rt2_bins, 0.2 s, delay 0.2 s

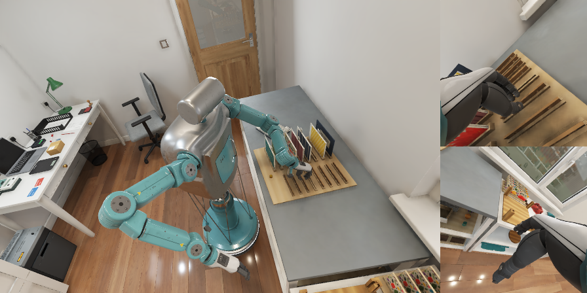R 323 -467 163, 0 0 -100, 100 0 0, 96, tips 15 -12 123, 21 106 124, 4 106 125. L 515 122 49, 0 0 -100, -86 -51 0, 13, tips 15 -33 124, 21 -61 125, 4 -61 125. Base. Camera 549 -661 1076, -40 61 -68, 91 37 -20

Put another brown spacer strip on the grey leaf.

0 128 128 128 128 128 128 0 128 128 128 128 128 128 128 128 128 128 128 125 128 128 128 252 128 126 128 128 129 128 128 130 128 128 128 128
